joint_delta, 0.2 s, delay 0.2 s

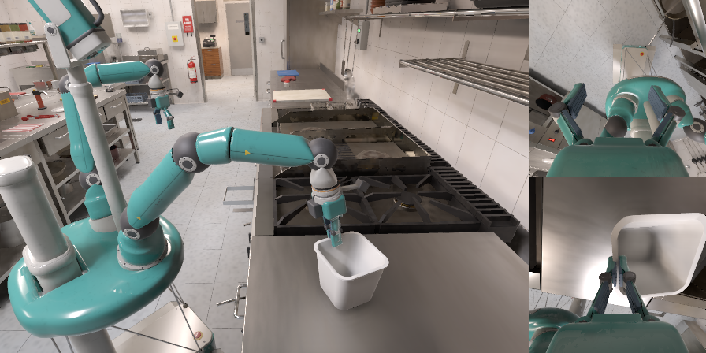R joints 50 20 61 -13 72 -28, 357 -672 1046, 12 -16 -98, -39 -91 10, 2. L joints -21 2 94 -19 91 22, 376 200 1149, 0 0 -100, 0 -100 0, 96. Torso joints 506. Camera -164 -982 1535, 61 65 -46, 72 -70 -4

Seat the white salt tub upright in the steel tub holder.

R411421575473525523498
